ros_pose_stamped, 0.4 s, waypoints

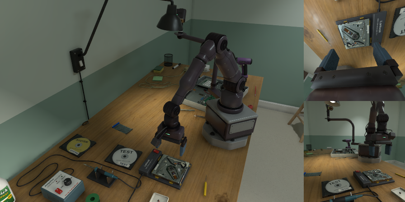R 388 164 912, 0 0 -100, 71 -71 0, 94. Camera 667 817 1543, -26 -82 -50, -95 31 -2
pose: {position: {x: 0.3877, y: 0.1636, z: 0.9117}, orientation: {x: -0.924, y: -0.383, z: -0.002, w: 0.000}}
gripper: {position: 0.0939}

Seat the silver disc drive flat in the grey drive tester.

finished: true
